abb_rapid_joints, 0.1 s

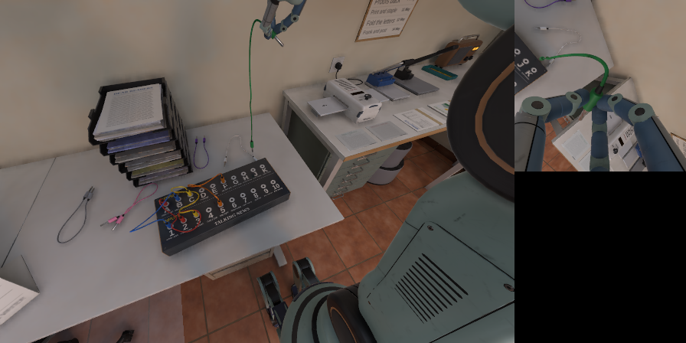R joints 4 -2 66 2 68 48, 532 -31 1287, 60 -3 -80, 48 -79 39, 6, tips 0 -22 146, 4 2 146, -6 2 148. Torso joints 150. Base. Camera 54 184 1394, 58 -21 -79, -34 -94 0
MoveAbsJ [4.3,-2.3,65.6,1.6,68.5,48.5], vmax, fine, tool0;
g_MoveTo 5.7;
Set_thumb [0.0,-21.8,146.4];
Set_index [4.4,1.5,146.2];
Set_middle [-5.8,2.2,147.8];
Set_torso [150.0];
Set_base [0.0,0.0,0.0];

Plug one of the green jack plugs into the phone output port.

MoveAbsJ [8.2,-4.4,66.4,7.4,75.6,39.7], vmax, fine, tool0;
g_MoveTo 14.7;
Set_thumb [0.0,-5.1,138.6];
Set_index [-16.8,-10.2,130.2];
Set_middle [18.7,-10.5,129.9];
Set_base [0.0,0.1,0.0];
